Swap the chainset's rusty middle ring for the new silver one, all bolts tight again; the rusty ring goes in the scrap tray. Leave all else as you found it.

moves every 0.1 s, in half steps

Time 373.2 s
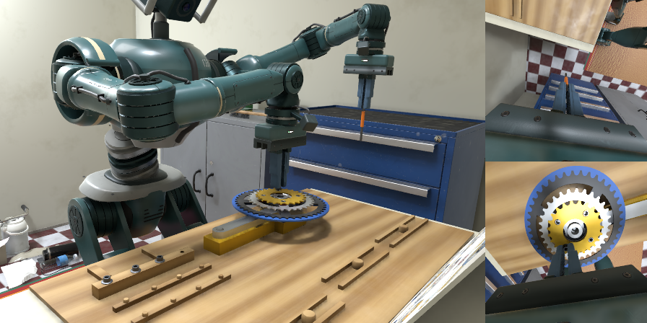C514 R520563454500600499421500439008e465519405 L578525512500600500424500565004e555483583

R500500502502622500500
R500500502502624500500
R502500502502624500500
R502500502500616500500
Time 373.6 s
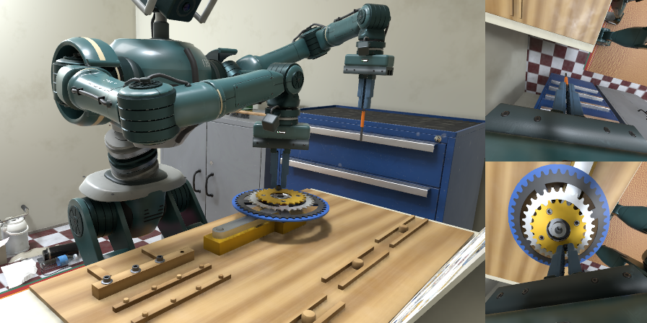C514 R520563454500600500403500523008e465520405 L578525512500600500424500565004e555483583

R502500502500574500500
R502500502500528500500
hold
hold
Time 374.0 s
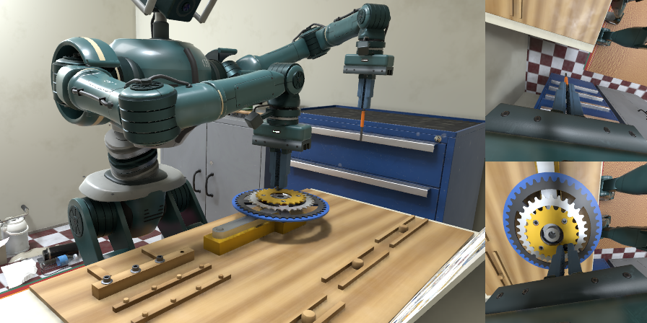C514 R521563454500600499416500554008e466520405 L578525512500600500424500565004e555483583

R502500502502494500510
R500500502502480500506
R500500500500440500500
R500500498500402498500
